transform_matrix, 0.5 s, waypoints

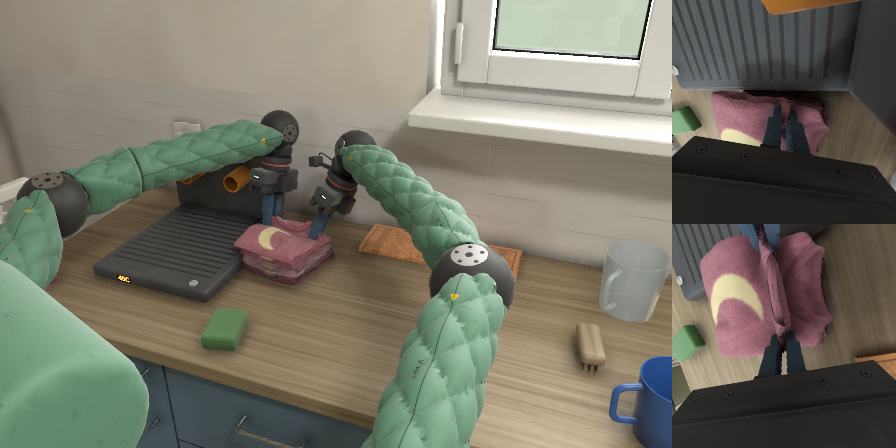R 956 173 84, -19 38 -90, 97 -7 -23, 8. L 971 299 83, -25 5 -97, 93 -26 -25, 8. Camera -114 -372 744, 80 37 -47, 41 -91 -2
right matrix: 0.156 0.970 -0.187 0.956 0.920 -0.074 0.384 0.173 0.358 -0.232 -0.904 0.084; gripper: 0.008
left matrix: 0.266 0.932 -0.246 0.971 0.964 -0.262 0.051 0.299 -0.017 -0.251 -0.968 0.083; gripper: 0.008

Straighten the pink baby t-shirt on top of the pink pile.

right matrix: 0.132 0.983 -0.130 0.953 0.924 -0.074 0.375 0.174 0.358 -0.170 -0.918 0.095; gripper: 0.004
left matrix: 0.266 0.947 -0.182 0.967 0.964 -0.262 0.045 0.299 -0.005 -0.187 -0.982 0.095; gripper: 0.006
